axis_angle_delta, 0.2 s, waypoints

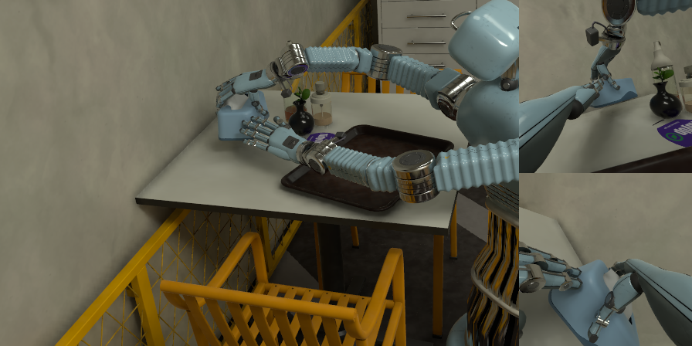R 538 -651 127, -10 -32 -94, 83 -55 10, 108, tips 17 24 125, 26 161 125, 7 158 134, -12 157 127, -37 171 86. L 489 -492 49, -26 -58 -77, -45 78 -43, 55, tips 57 -140 61, 29 -204 87, 5 -219 91, -20 -206 88, -44 -175 77. Camera 1143 1069 871, -30 -83 -47, -91 40 -12

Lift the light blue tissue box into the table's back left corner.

right position: 0.1 0.2 0.1; rotation: -0.85 -0.15 0.51 0.2; gripper: 10.4; thumb: 0.0 0.5 0.1; index: 0.0 -0.6 0.3; middle: 0.0 -0.7 0.2; ring: 0.1 -0.5 0.2; little: 0.0 0.0 0.0
left position: -0.4 0.1 0.1; rotation: 0.33 -0.43 -0.84 1.0; gripper: 5.5; thumb: 0.0 -0.1 0.0; index: 0.0 0.0 0.0; middle: 0.4 0.0 0.1; ring: 0.0 0.0 0.0
